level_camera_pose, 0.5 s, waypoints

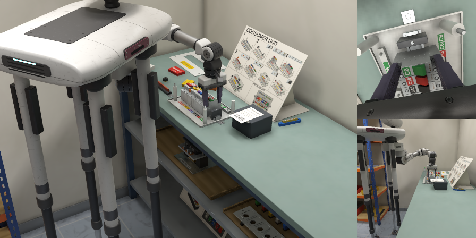R 115 1006 1890, 0 100 0, -86 0 -50, 57. Base. Camera 1077, -1 50 87, 100 3 0
R529752722500600500414500450057 B500500500

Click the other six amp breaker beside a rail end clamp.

R521742731500600500419500441061
